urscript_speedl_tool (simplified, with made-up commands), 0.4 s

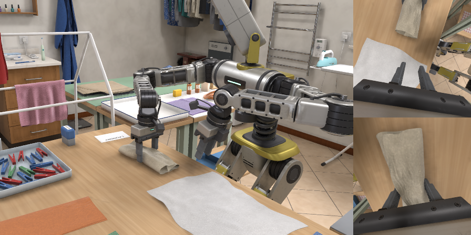R -85 511 1076, 0 100 0, -69 0 -73, 57. L 100 436 953, -24 94 22, 69 0 72, 34. Base. Camera 549, 1 32 95, 100 -4 0

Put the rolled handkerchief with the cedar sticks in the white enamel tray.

right: speedl(in_tool([0.000, 0.000, 0.000, 0.00, 0.00, 0.00]), a=5)
right: rq_move(131)
left: speedl(in_tool([0.000, 0.000, 0.000, 0.00, 0.00, 0.00]), a=5)
left: rq_move(175)
set_base([0.000, 0.000, 0.000])
